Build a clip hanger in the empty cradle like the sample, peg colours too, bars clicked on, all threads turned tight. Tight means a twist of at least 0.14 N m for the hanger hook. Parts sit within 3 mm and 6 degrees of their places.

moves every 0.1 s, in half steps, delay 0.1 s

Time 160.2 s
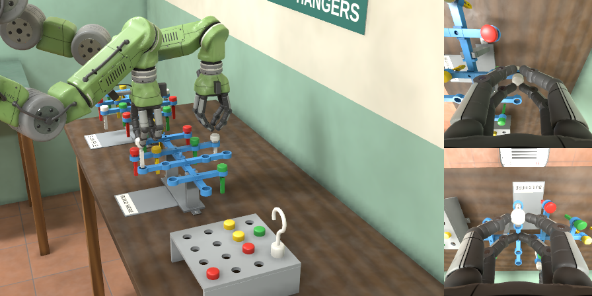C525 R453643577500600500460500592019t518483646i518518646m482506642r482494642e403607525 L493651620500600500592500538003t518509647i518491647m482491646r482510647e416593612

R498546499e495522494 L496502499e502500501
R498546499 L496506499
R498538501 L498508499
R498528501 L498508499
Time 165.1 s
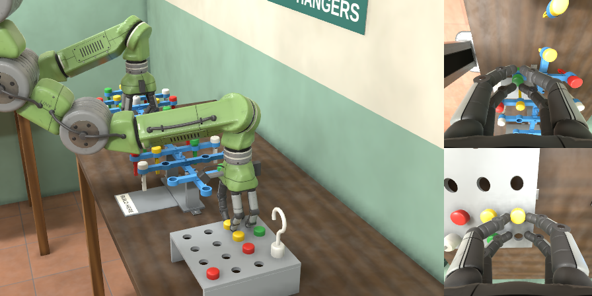C525 R508670525501600500462501593022t518482647i518520646m482518646r482482646e430610518 L442651624500600500592500538003t518509647i518491647m482490647r482509647e369607609

Rt500506498i500492498m500495498r500505498
R496498501t500511496i500484495m500488495r500512495
R496478501t500515494i500479492m500484492r500516492
R498448499m500487494r500513494
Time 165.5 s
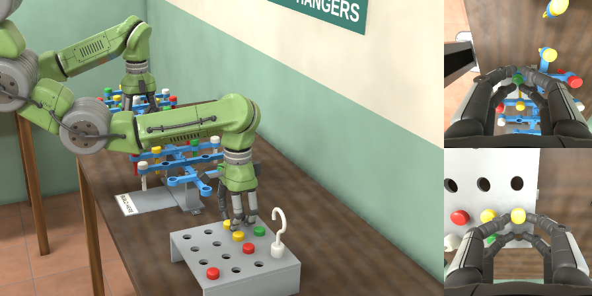C525 R507670525500600500462500593020t518483646i518519646m482511644r482489644e430610518 L442651624500600500592500538003t518509647i518491647m482490647r482509647e369607609

R498418499t500515495i500480493m500492497r500508497 L496498499
R496400505i500480492
R493404525
R487418552
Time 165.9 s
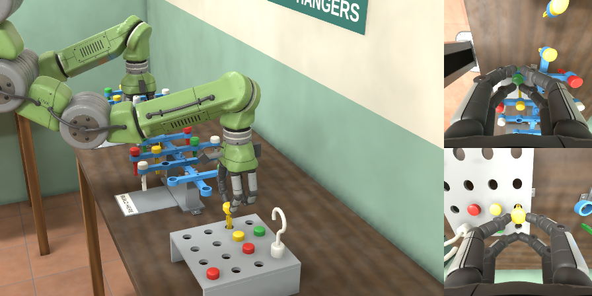C525 R507656525501600500462500593019t518484647i518519646m482506642r482494642e431606518 L442651623500600500592500538003t518509647i518491647m482490647r482509647e369607609

R479436588
R474452613
R470466627
R469474630e503478549
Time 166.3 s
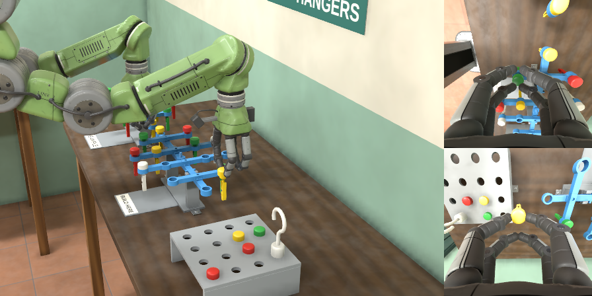C525 R504643541501600500462501593019t518484647i518519646m482506642r482494642e431601524 L442651623500600500592500538003t518509647i518491647m482490647r482509647e369607609

R469478630
R469480629
R469484629
R470486625
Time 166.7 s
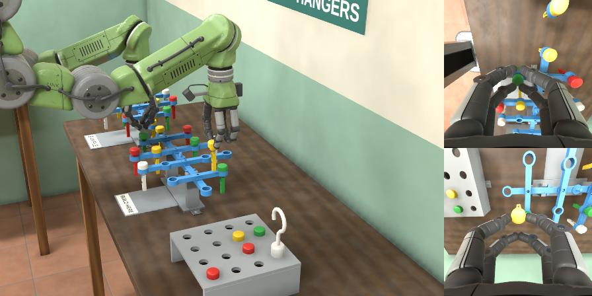C525 R498638567501600499462501593019t518484647i518519646m482506642r482494642e431597534 L442651624500600500592500538003t518509647i518491647m482490647r482509647e368607609

R475494609
R479504586
R485518552
R491522523
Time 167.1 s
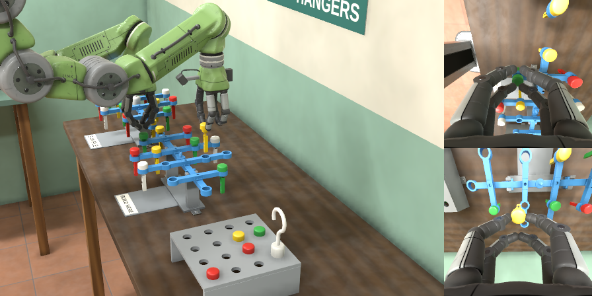C525 R493637590500600499462501593019t518484647i518519646m482506642r482494642e433596546 L442651624500600500592500538003t518509647i518491647m482490647r482509647e368607609

R496516505
hold
R499500496502500501500
hold
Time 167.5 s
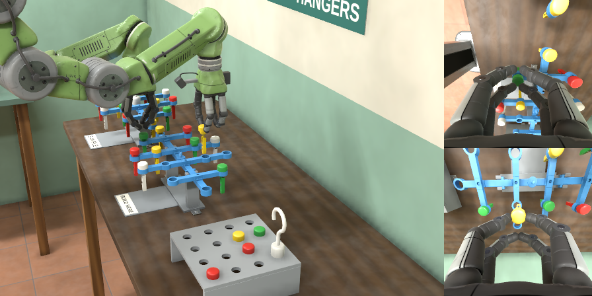C525 R492640594500600500462501593019t518484647i518519646m482506642r482494642e433597547 L442651624500600500592500538003t518509647i518491647m482490647r482509647e368607609

hold
hold
R501500496 L499500498
R504502493 L499500496
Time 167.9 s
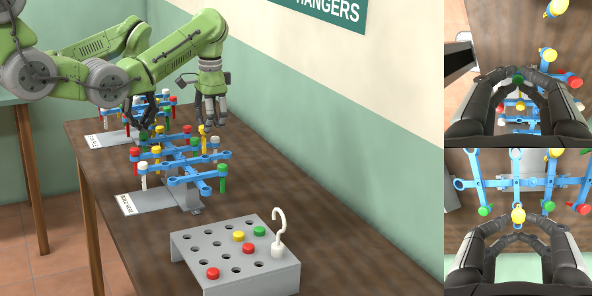C525 R492641593500600500462500593019t518484647i518519646m482506642r482494642e433597547 L442651624500600500592500538003t518509647i518491647m482490647r482509647e368607609

R504510493 L500498494
R501522496
R499534498
R498540499 L498500499
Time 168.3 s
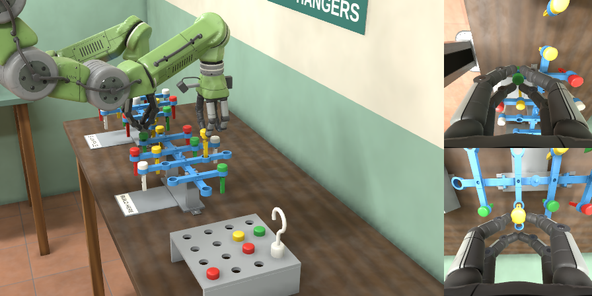C525 R493644592500600500462500593019t518484647i518519646m482506642r482494642e434598547 L443651623500600500592500538003t518509647i518491647m482490647r482509647e369607609

R498544499 L498504499
R498544499 L498506499
R498540499 L498508499
R498530499 L498508499
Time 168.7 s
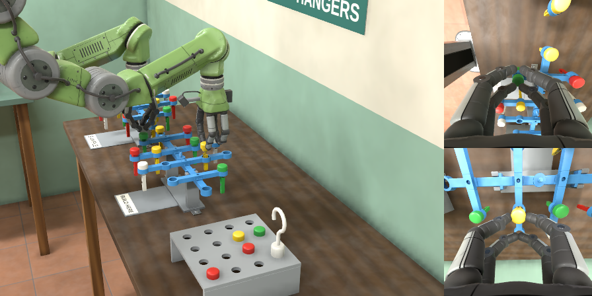C525 R493653593500600500462500593019t518484647i518519646m482506642r482494642e433602546 L443652623500600500592500538003t518509647i518491647m482490647r482509647e368607609

R498520499 L498510499
R498514499 L498512499
R499514498 L498514499
R499516498 L498516499m500501499r500501500
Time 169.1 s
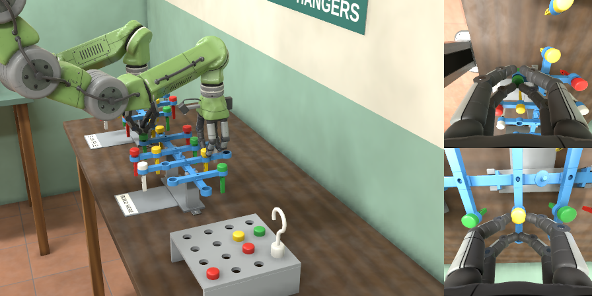C525 R493657593500600500462500593019t518484647i518519646m482506642r482494642e432604546 L443654623501600500592500538003t518509647i518491647m482490647r482509646e368608609

R499516498 L498516499
R499512498 L500514500
R499510498
Rt500510496i500484495m500494498r500506498 Lm500502500r500502502
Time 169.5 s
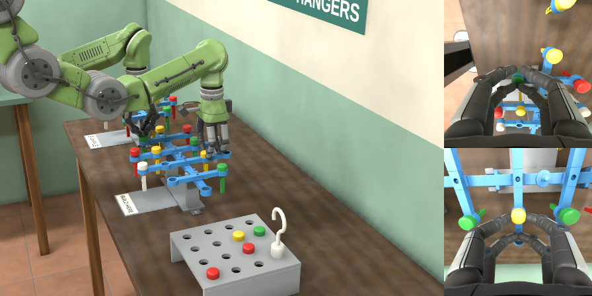C525 R493659593500600500462500593019t518484647i518519646m482506642r482494642e433604546 L443656623501600499592499538003t518509647i518491647m482489646r482508645e368609609

R501504498t500504499i500495499m500498499r500502499 L498504499
R499500498t500499500i500501500m500501500r500499500 L498498499r500503502
R499500498t500499500i500501500m500501500r500499500 L499492498m500503500
R499498498t500498500i500501500m500502500r500498500 L501486498
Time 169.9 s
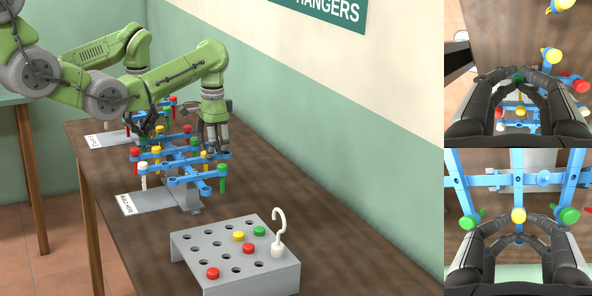C525 R493659593500600500462500593022t518483647i518521647m482507643r482493643e433604546 L443656623501600499592500538003t518509647i518491647m482490647r482508646e368609609

R499490498t500498500i500501500m500502500r500498500 L512482495m500502500
R497480497t500495500i500505500m500508501r500492501 L526482489m500499500r500499500
R498468493t500495500i500506500m500511502r500489502 L553484484
R499462483i500504500m500512503r500488503 L577488478
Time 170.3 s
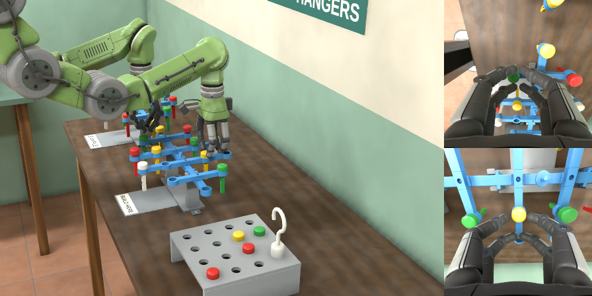C525 R493657593500600500462500593029t518479647i518524647m482512644r482488643e432604546 L447653622500600500592500538003t518509647i518491647m482491646r482510647e371608609

R502472451i500501500r500491502 L601492473
R504486414i500497500m500505502 L613494470
R506500379m500503501r500497501 L601494473
R505508360 L580494475501502498500
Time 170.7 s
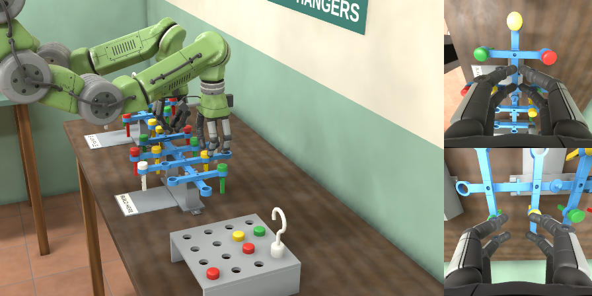C525 R494652581500600501462500592033t518476647i518525647m482522646r482478646e431604541 L467652617499600500592501538003t518509647i518491647m482491647r482509647e389604610

R502512349 L555496483
R501514351 L537498488501500498500
R503516351 L518500495
R505516354
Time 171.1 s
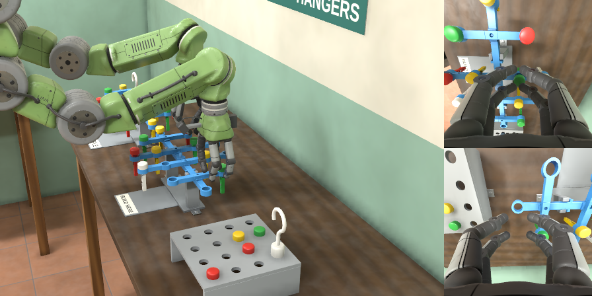C525 R495654551500600501462499593031t518476647i518523647m482523647r482477647e424609527 L478651614499600500593501538003t518509647i518491647m482490647r482509647e402600609

R505516354
R505516352
R505516352
R505516352
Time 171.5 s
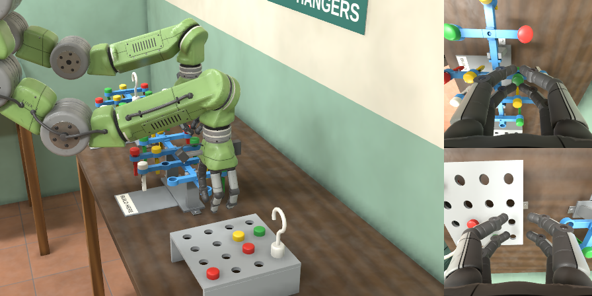C525 R497658521500600501462499593031t518476647i518523647m482523647r482477647e421611517 L479651614500600500593500538003t518509647i518491647m482490647r482509647e403600609

R505516354
R505516360
R504516378
R503514403
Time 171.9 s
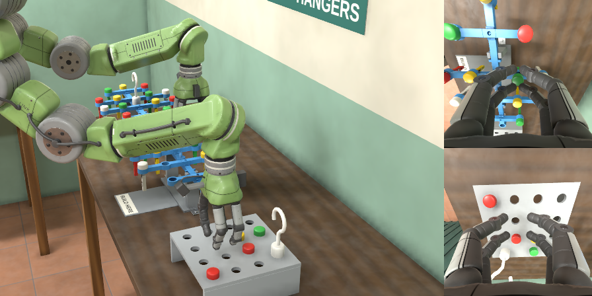C525 R498661492500600501462499593031t518476647i518523647m482523647r482477647e423610509 L479651614500600500593500538003t518509647i518491647m482490647r482509647e402600609

R501516438
R499514466
R497510489
hold
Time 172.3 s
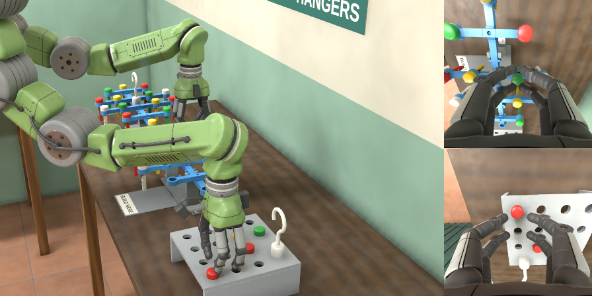C525 R499665481500600501462499592031t518476647i518523647m482523647r482477647e425610504 L479651614500600500593500538003t518509647i518491647m482490647r482509647e402600609

hold
hold
hold
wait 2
R497498503
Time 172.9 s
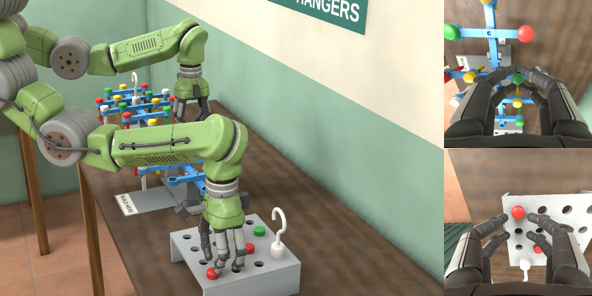C525 R499665480500600500462500593031t518476647i518523647m482523647r482477647e425610504 L479651614500600500593500538003t518509647i518491647m482490647r482509647e402600609

hold
hold
hold
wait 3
R498512501
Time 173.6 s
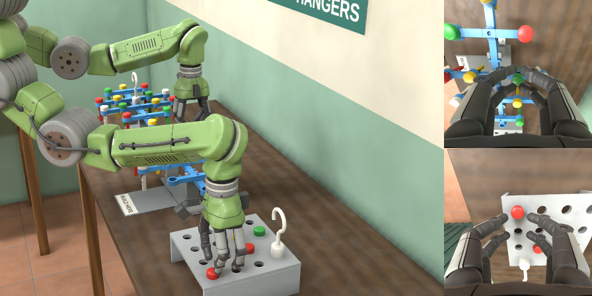C525 R499665481500600500462500593031t518476647i518523647m482523647r482477647e425610504 L479651614500600500593500538003t518509647i518491647m482490647r482509647e402600609

R496524501t500503500i500497500m500497500r500503500
R496528501t500506500i500495500m500495500r500505500
R498522499i500495500m500495500
R498512499t500506500i500495500m500495500r500505500
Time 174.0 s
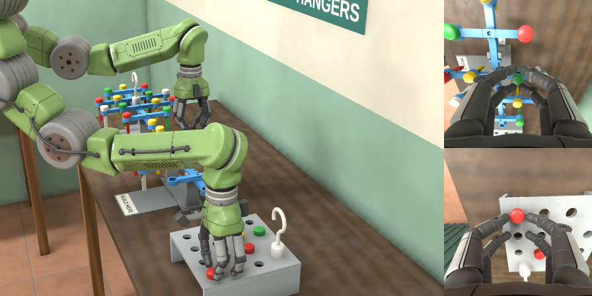C525 R498670481500600500462500593024t518480647i518520647m482520647r482480647e425611504 L479651614500600500593500538003t518509647i518491647m482490647r482509647e402600609

Rt500501500i500499500m500495500r500505500
Rt500503499i500496499m500497499r500503499
Rt500508497i500488496m500491496r500509496
Rt500514495i500481493m500485493r500515493
